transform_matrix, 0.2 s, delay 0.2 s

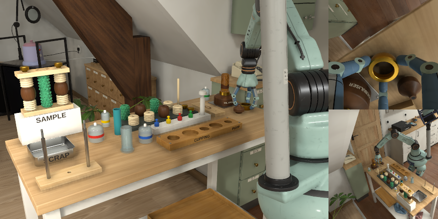R 453 -307 20, 0 0 -100, -46 89 0, 55, tips 0 -35 146, 31 18 146, -31 18 146. Base. Camera -491 788 482, 78 -53 -33, -56 -83 -1
matrix: -0.886 -0.464 0.000 0.453 -0.464 0.886 0.001 -0.307 0.000 0.001 -1.000 0.020; gripper: 0.055; thumb: 0.000 -0.035 0.146; index: 0.031 0.018 0.146; middle: -0.031 0.018 0.146
base: 0.000 0.000 0.000

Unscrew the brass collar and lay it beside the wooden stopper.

matrix: -0.911 -0.412 0.013 0.453 -0.412 0.911 -0.013 -0.307 -0.007 -0.017 -1.000 0.042; gripper: 0.062; thumb: 0.000 -0.039 0.146; index: 0.035 0.020 0.146; middle: -0.035 0.020 0.146
